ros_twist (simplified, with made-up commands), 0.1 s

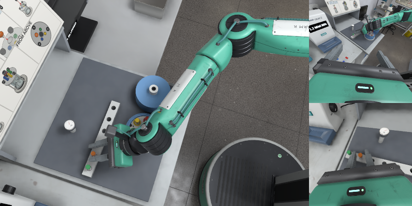R 773 115 60, 75 24 -61, 31 -95 0, 27. L 560 427 268, 43 -80 -43, -88 -47 0, 110. Camera 629 253 909, 1 -36 -93, -97 -21 7

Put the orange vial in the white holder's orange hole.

right_twist: {linear: {x: 0.000, y: 0.000, z: 0.000}, angular: {x: 0.00, y: 0.00, z: 0.00}}
right_gripper: {position: 0.009}
left_twist: {linear: {x: 0.000, y: 0.000, z: 0.000}, angular: {x: 0.00, y: 0.00, z: 0.00}}
left_gripper: {position: 0.110}
